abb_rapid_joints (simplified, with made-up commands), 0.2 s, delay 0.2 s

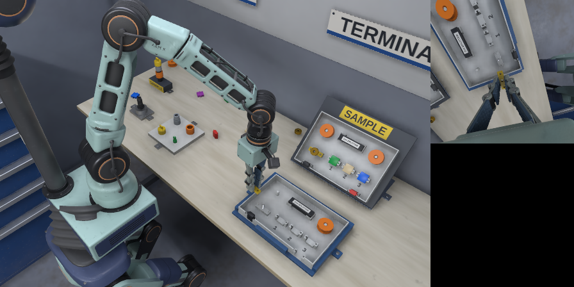R joints 10 16 -37 117 13 51 42, 329 -271 92, 0 1 -100, -99 10 0, 13. Torso joints 253. Base. Camera -221 -679 905, 50 52 -69, 71 -71 -1
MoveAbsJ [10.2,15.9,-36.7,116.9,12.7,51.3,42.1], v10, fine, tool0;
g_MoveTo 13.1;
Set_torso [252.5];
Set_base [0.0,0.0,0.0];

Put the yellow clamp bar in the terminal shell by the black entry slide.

MoveAbsJ [18.0,21.3,-35.1,113.0,15.9,50.4,28.1], v200, fine, tool0;
g_MoveTo 0.0;
Set_base [-0.2,-0.1,0.0];
